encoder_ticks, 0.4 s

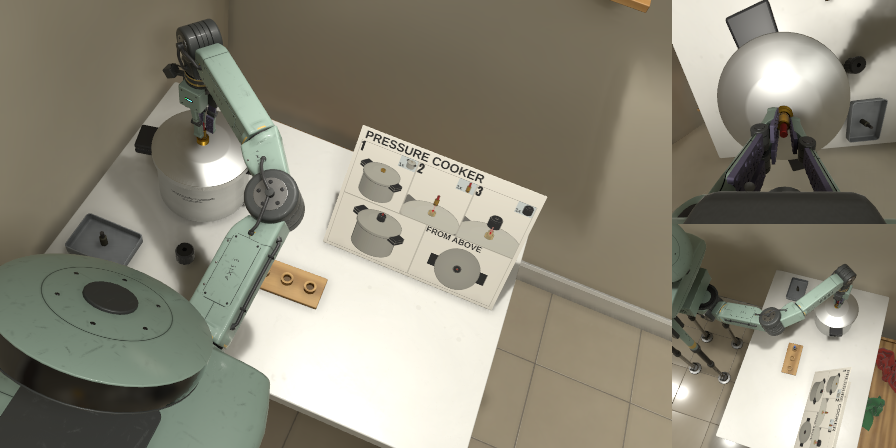R joints 13 110 -92 65 -71 97 -30, 806 217 970, 0 0 -100, -99 14 0, 14. Torso joints 618. Base. Camera -121 -265 2185, 56 9 -83, 34 -93 13
2201,3304,1002,2787,1246,3151,1709,14,618,0,0,2048

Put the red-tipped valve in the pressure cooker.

2207,3293,996,2803,1239,3137,1716,0,618,0,0,2048
